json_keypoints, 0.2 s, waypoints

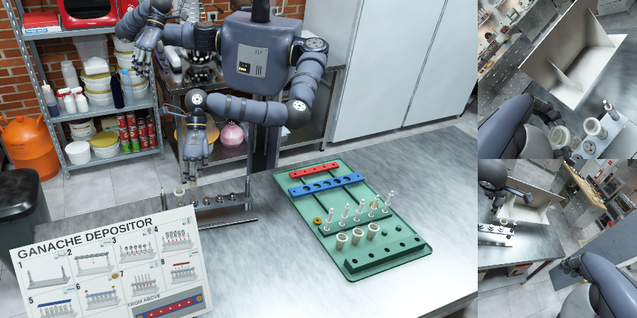R 379 -272 402, 0 0 -100, 100 0 0, 96, tips 15 -12 123, 21 106 124, 4 106 125, -13 107 122, -28 104 102. L 636 14 210, 0 1 -100, -92 -39 0, 28, tips 15 -25 124, 23 -67 125, 6 -68 125, -10 -43 56, -22 -42 51. Base. Camera 1364 475 914, -74 -31 -60, -40 92 2
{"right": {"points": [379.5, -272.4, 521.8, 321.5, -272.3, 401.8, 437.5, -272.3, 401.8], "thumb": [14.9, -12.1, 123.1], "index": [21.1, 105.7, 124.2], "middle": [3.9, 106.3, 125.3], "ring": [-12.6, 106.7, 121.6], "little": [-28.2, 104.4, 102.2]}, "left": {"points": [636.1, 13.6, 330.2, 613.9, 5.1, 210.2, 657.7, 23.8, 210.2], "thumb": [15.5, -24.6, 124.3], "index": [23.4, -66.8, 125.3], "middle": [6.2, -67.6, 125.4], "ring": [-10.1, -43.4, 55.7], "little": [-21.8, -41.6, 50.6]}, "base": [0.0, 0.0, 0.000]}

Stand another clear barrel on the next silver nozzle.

{"right": {"points": [379.4, -270.4, 522.0, 321.3, -270.4, 402.1, 437.3, -270.4, 402.0], "thumb": [14.9, -12.0, 123.1]}, "left": {"points": [636.3, 13.8, 299.9, 621.6, 7.4, 179.9, 651.8, 20.2, 180.0], "thumb": [16.4, -38.7, 120.8], "index": [22.6, -60.6, 123.8], "middle": [6.1, -60.7, 122.6], "ring": [-10.2, -43.7, 55.6], "little": [-21.2, -41.2, 50.9]}}
